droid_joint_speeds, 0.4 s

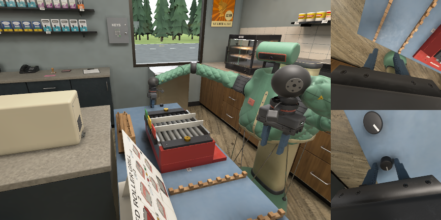R joints 111 72 -116 101 -87 79 28, 741 -547 20, 7 0 -100, -1 100 0, 44. L joints 114 81 -87 113 105 -113 -130, 582 534 282, 0 0 -100, 24 -97 0, 42. Torso joints 487. Base. Camera 1038 898 613, -26 -88 -40, -96 28 0

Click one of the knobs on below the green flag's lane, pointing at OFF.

[0.00, 0.00, 0.00, 0.00, 0.00, 0.00, 0.00, 0.98, 0.00, 0.00, 0.00, 0.00, 0.00, 0.00, 0.00, 0.62, 0.000, 0.000, 0.000, 0.000]
